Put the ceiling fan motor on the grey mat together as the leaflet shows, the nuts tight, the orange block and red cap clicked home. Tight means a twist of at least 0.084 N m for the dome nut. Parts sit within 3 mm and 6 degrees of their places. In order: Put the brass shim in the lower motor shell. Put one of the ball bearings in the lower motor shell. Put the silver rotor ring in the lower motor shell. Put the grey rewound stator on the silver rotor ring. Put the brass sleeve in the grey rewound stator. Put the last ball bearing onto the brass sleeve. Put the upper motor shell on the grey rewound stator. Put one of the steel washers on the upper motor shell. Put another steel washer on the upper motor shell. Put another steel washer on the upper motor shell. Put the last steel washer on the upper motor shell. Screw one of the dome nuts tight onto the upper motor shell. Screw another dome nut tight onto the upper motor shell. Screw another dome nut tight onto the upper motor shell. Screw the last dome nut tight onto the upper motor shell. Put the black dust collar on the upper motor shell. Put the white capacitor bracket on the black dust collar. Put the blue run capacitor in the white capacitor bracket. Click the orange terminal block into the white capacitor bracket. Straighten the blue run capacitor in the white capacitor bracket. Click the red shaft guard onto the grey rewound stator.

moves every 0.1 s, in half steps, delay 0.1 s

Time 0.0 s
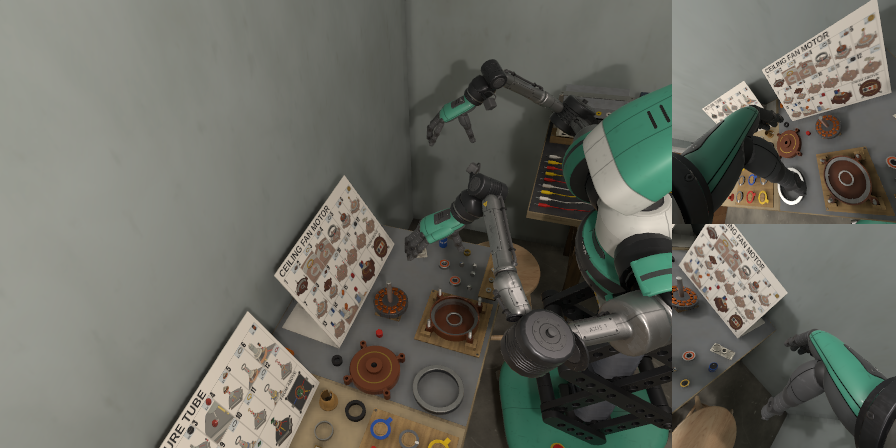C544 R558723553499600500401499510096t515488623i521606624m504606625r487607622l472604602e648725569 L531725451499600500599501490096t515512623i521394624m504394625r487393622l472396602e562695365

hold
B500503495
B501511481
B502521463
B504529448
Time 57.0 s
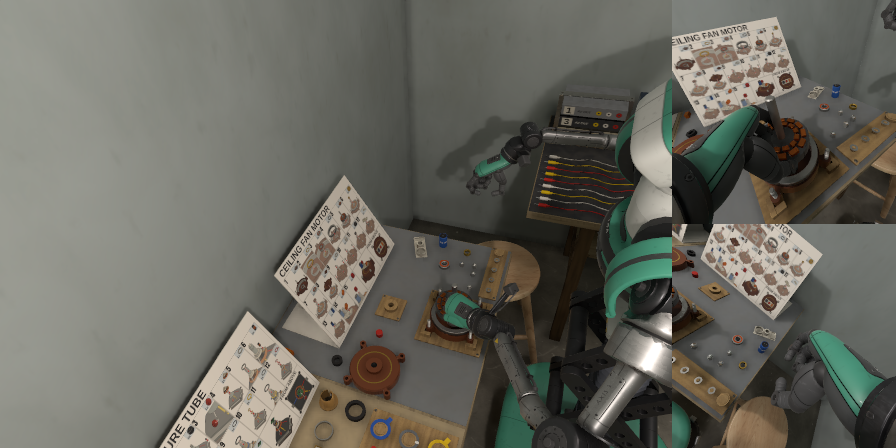C544 R579760531496599484403499523017t517524607i517569608m506544575r490540566l479539560e688723520 L549784449517586548577519439031t515481624i515415624m506455563r490458556l478458551e570724330

L500496500503500503500e501500502
hold
hold
L500492497
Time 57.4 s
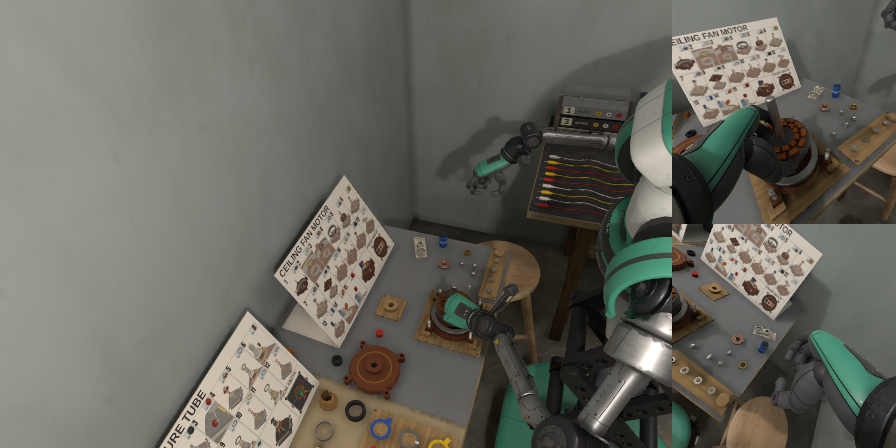C544 R579760531496599484403499523017t517524607i517569608m506544575r490540566l479539560e688722520 L549785449517586548577519439031t515481624i515415624m506455563r490458556l478458551e570724330

hold
hold
hold
hold
L502492499
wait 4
L503496497
L503498497
L503500497500500503500
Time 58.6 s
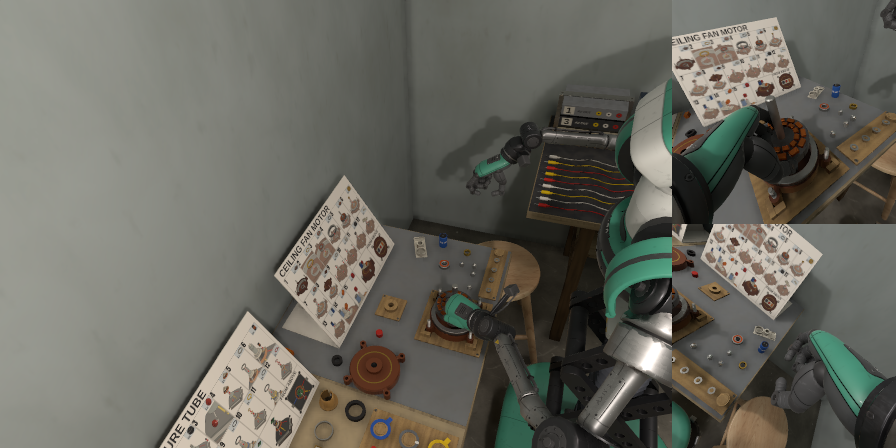C544 R579760531496599484403499523017t517524607i517569608m506544575r490540566l479539560e688723520 L549785449517586548577519439031t515481624i515415624m506455563r490458556l478458551e570724330

L503500497
L503502497
L502500499
L502500499501500502500
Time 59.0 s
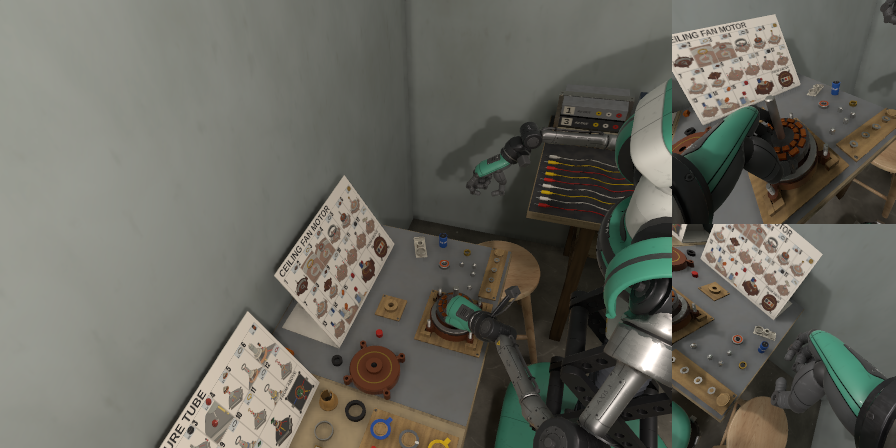C544 R579760531496599484403499523017t517524607i517569608m506544575r490540566l479539560e688723520 L550787449517586548577519439031t515481624i515415624m506455563r490458556l478458551e571726330

L502502499
L500504497
L500504497
L500504497
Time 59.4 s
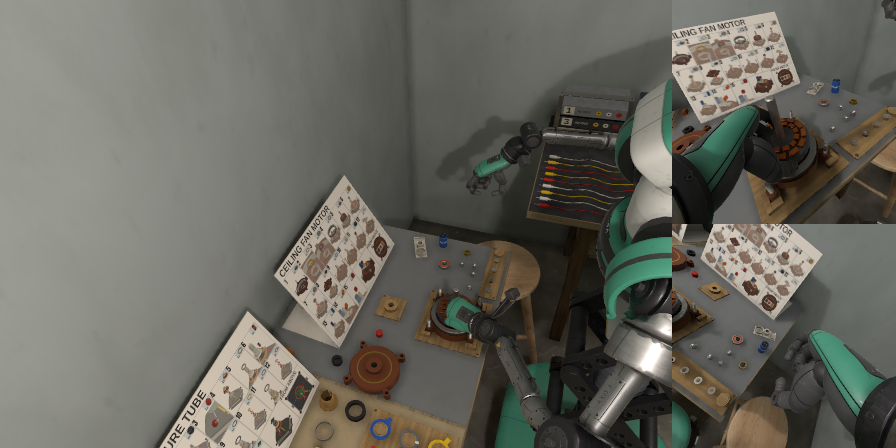C544 R579760531496599484403499523017t517524607i517569608m506544575r490540566l479539560e688723520 L550789449517586548577519439031t515481624i515415624m506455563r490458556l478458551e572726331

L500502500
L500502500
L502502499
L500504497
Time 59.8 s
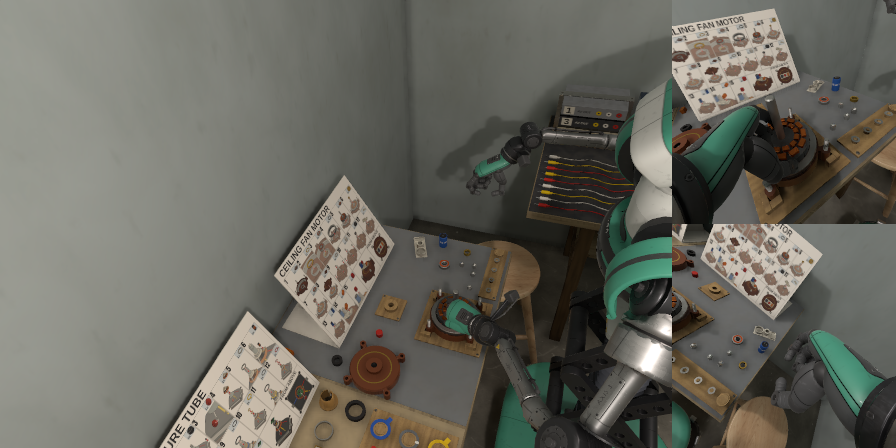C544 R579760531496599484403499523017t517524607i517569608m506544575r490540566l479539560e688723520 L550792449517586548577519439031t515481624i515415624m506455563r490458556l478458551e572727331

L500504497
L502492499
hold
hold
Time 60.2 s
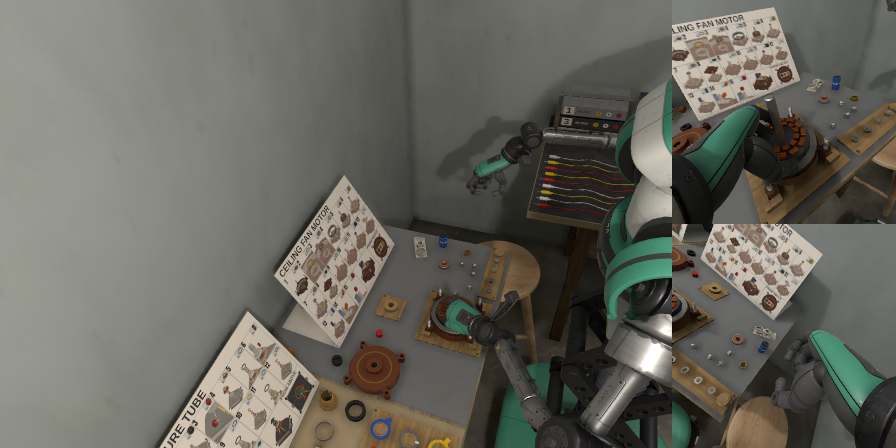C544 R579760531496599484403499523017t517524607i517569608m506544575r490540566l479539560e688723520 L550792449517586547577518439030t515480624i515414624m506455563r490458556l478458551e572727332

hold
hold
hold
L500498500500500500500t503471491i504538492
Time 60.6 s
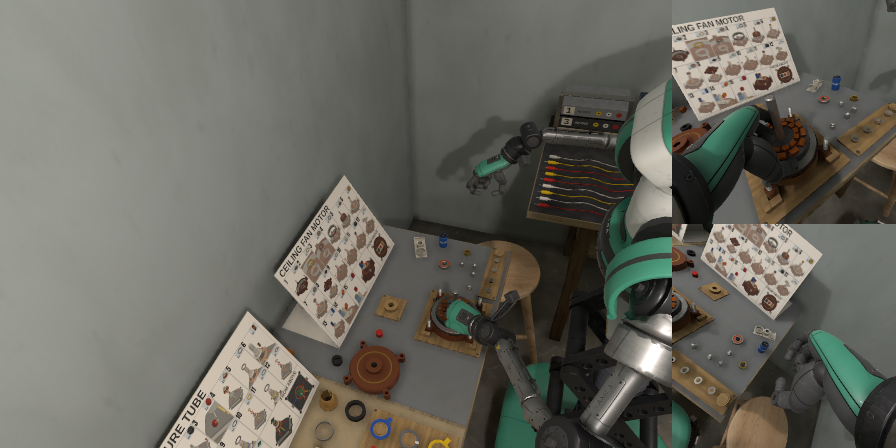C544 R579760531496599484403499523017t517524607i517569608m506544575r490540566l479539560e688723520 L550792449517586548577519439030t515480624i515414624m506455563r490458556l478458551e573727332

Lt500495499i500507500
Lt500501500i500499500
Li501498500
Lt500503500i500496500
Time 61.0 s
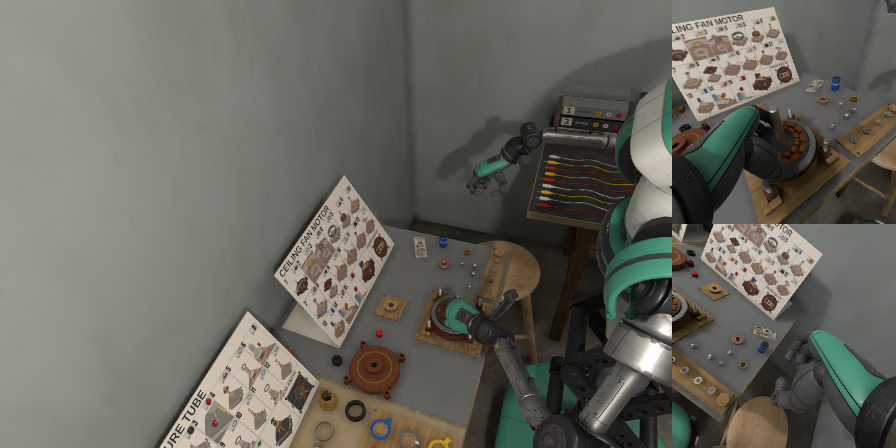C544 R579760531496599484403499523017t517524607i517569608m506544575r490540566l479539560e688723520 L550791449517586547577518439031t515481624i515414624m506455563r490458556l478458551e572727332

Lt500511500i500493500m500501505r500500503l500502504
Lt500516500i500489501m500500506r500501504l500501503
Lt500517501i500488501m500500506r500500505l501502505
Lt500511500i500494500m500500506r500500504l501500503
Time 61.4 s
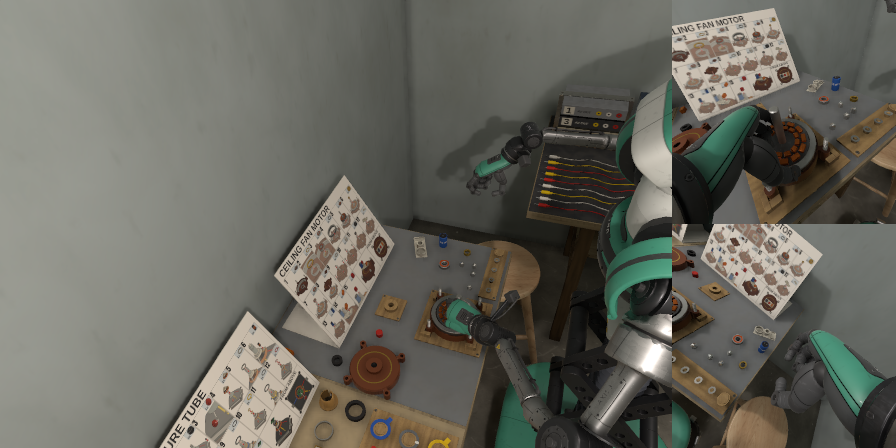C544 R579760531496599484403499523017t517524607i517569608m506544575r490540566l479539560e688723520 L550791449517586548577519439049t515493624i515403625m506456568r490458559l478460554e572727332

Li500501500m500501505r500500504l500500503
Lt500501500i500504500r500500502l500500502
Li500504500r500500502
Li500503500l501500501
Li500502500r500501501l501500501
Lr500501501
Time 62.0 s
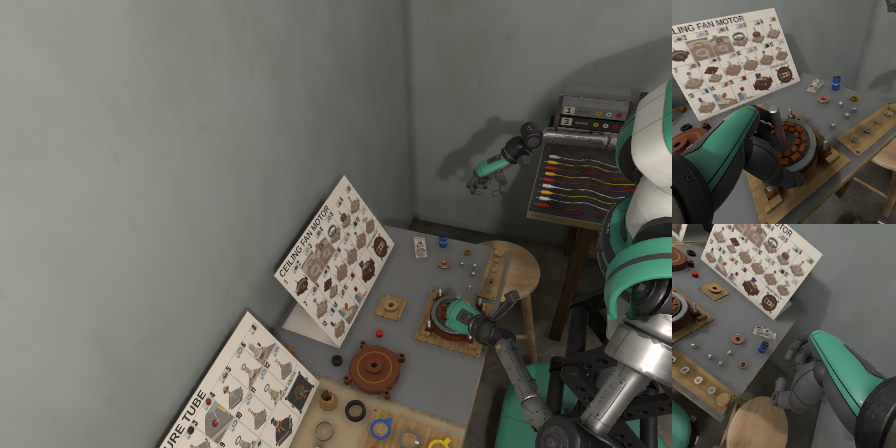C544 R579760531496599484403499523017t517524607i517569608m506544575r490540566l479539560e688723520 L550792449517586547577519439055t515501624i515405625m506457574r490458565l479460558e572727332

L498498501499500498500l500501501
L496496501494500492500r500501501
L491494502489500486500
L490492503486500483500
L490492503485500481500
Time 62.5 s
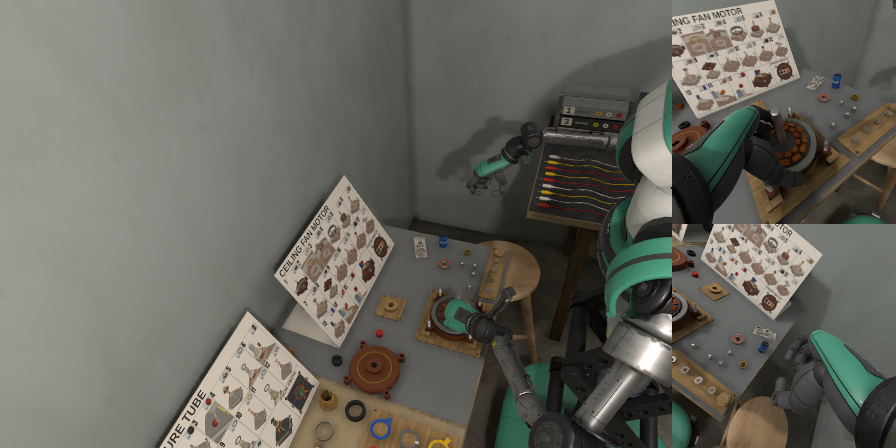C544 R579760531496599484403499523017t517524607i517569608m506544575r490540566l479539560e688723520 L549791449521587544578512438055t515501624i515406625m506457574r490460566l478461559e568725333

L491494505487500480500
L493494503489500483500
L494498502492502491500
L497502500
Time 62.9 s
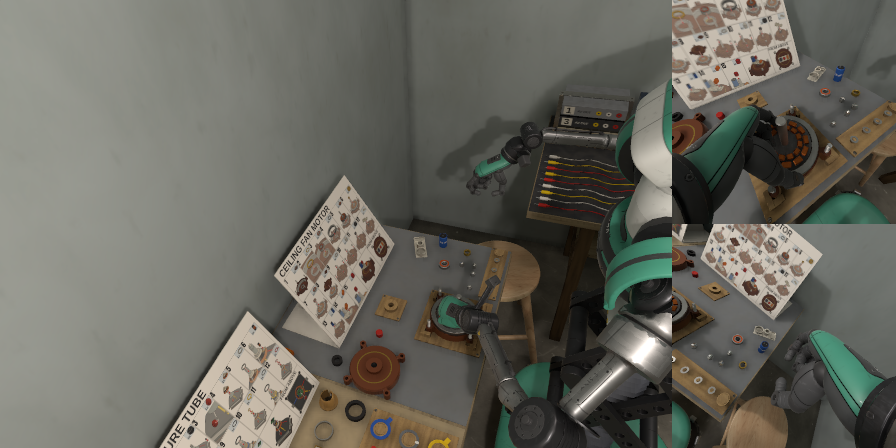C544 R579760531496599484403499523017t517524607i517569608m506544575r490540566l479539560e688723520 L548790450533587536579495438055t515501624i515406625m506457574r490460566l478461559e561720337

L500506500499500498500
L500508500
L500510500
L502512499
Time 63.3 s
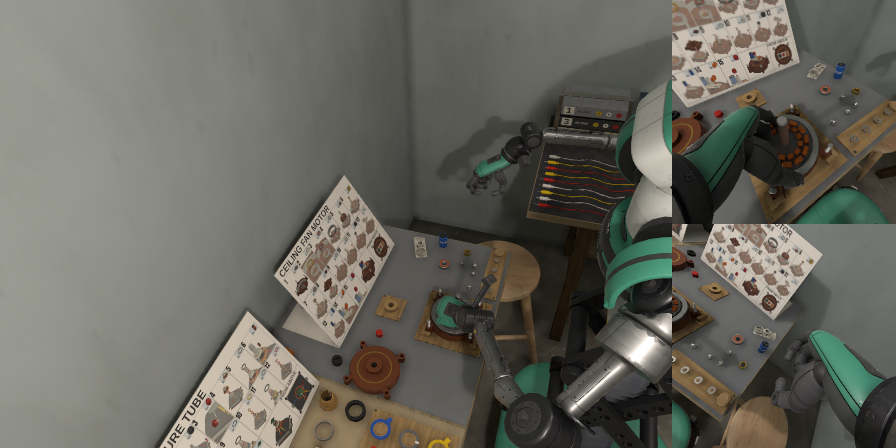C544 R579760531496599484403499523017t517524607i517569608m506544575r490540566l479539560e688723520 L547791450535587535578493438055t515501624i515405625m506457574r490460566l478461559e560720338

L502512499
L502512499
L502512499i499503501
L503512497i499504501
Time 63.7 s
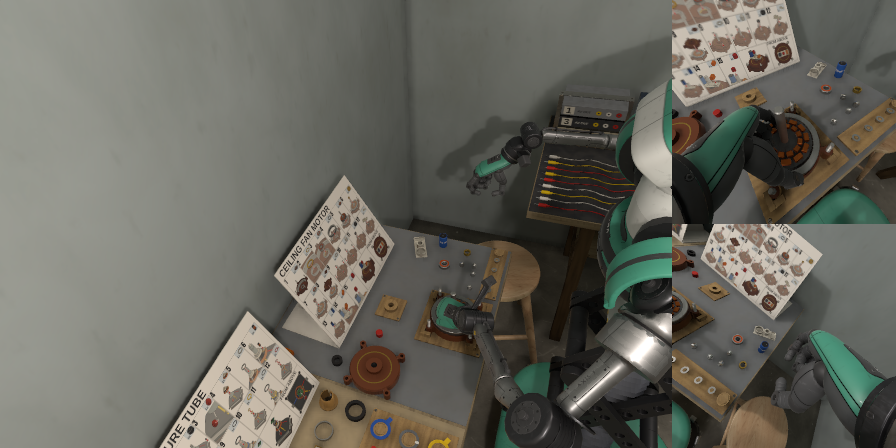C544 R579760531496599484403499523017t517524607i517569608m506544575r490540566l479539560e688723520 L547792450535587535578494438056t515501624i516403625m506457574r490460566l478461559e561720339

Li499504501
Li498505501
hold
Li498506500
R496508498 L499506493
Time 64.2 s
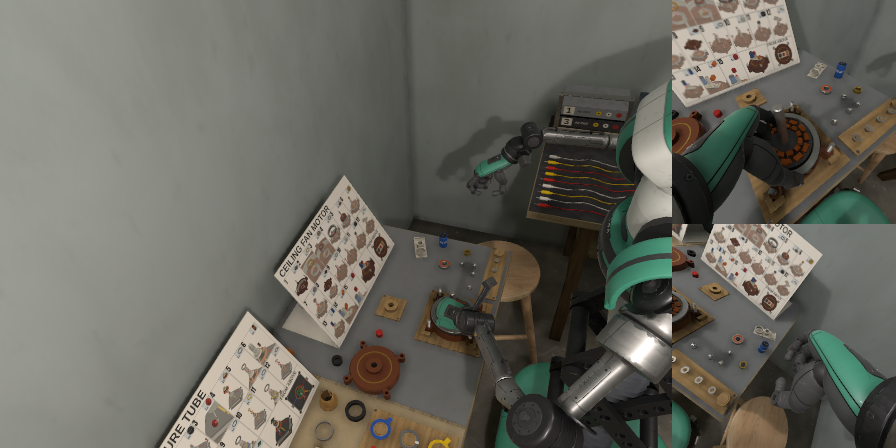C544 R579760531496599484403499523017t517524607i517569608m506544575r490540566l479539560e688723520 L547792450534587535578495438056t515501624i516404626m506457574r490460566l478461559e561721338

R490528490496498501500 L488494479i498506500
R481552482490496503500 L477478462496500498500
R473574476485496504500 L469464448496504501500
R470586473484494503500 L466456438495508507500i501498500e488436456
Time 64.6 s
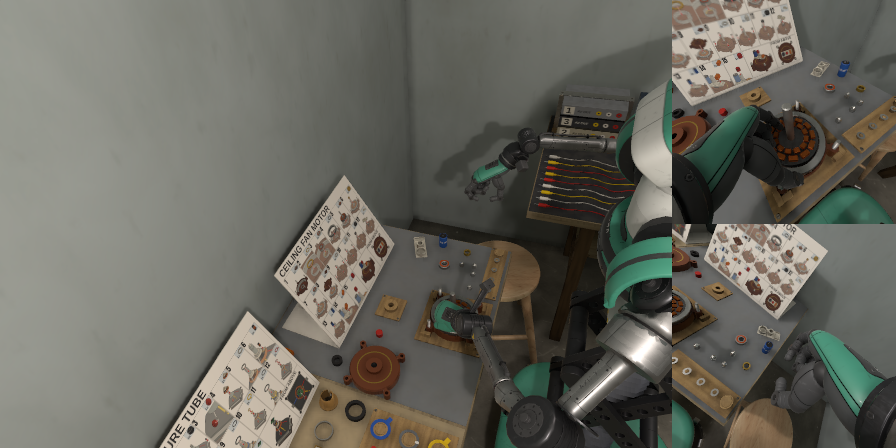C544 R577766529495598481402499522017t517524607i517569608m506544575r490540566l479539560e687725520 L545790446534587534578494438053t515501624i514409625m506457574r490460566l478461559e560717335

R471590470484494503500 L464450429495512509500i501497500e494428451
R471592470485494504500 L464450424493514511500i501497500
R469590471485494504500 L463450422493516511500
R472584474485496504500 L465450421493516511500i500499500
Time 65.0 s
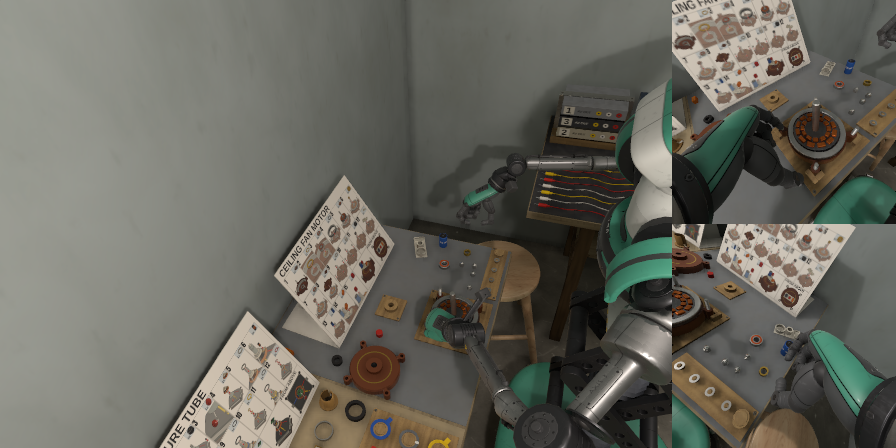C544 R570785522494595469401500517017t517524607i517569608m506544575r490540566l479539560e679732516 L537780431531591528574496432054t515501624i515407625m506457574r490460566l478461559e560703325

R481568482490498503500 L463448422492514509500
R491550489496498501500 L462450420492514509500
R497528497 L465452421493516511500
R500512500 L463456419493516511500
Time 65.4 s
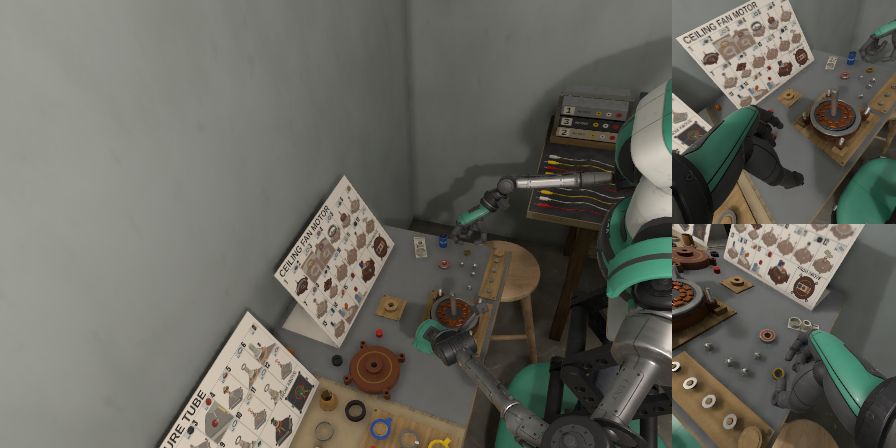C544 R565800518494592461401500514017t517524607i517569608m506544575r490540566l479539560e672738511 L529770413526594520566497425055t515501624i515406626m506457574r490460566l478461559e565692315

L464464416493516511500
L462472415494516512500
L463482419494514512500
L466490429495512509500
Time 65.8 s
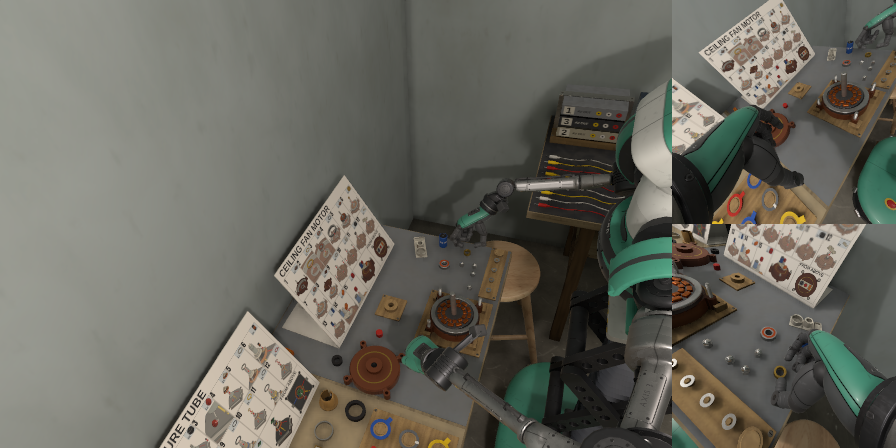C544 R565802518494592461401499514017t517524607i517569608m506544575r490540566l479539560e671739511 L521762395519597513558499418055t515501624i515406625m506457574r490460566l478461559e573685307

L477496449498508507500
L488500469498506504500
L494500487
hold
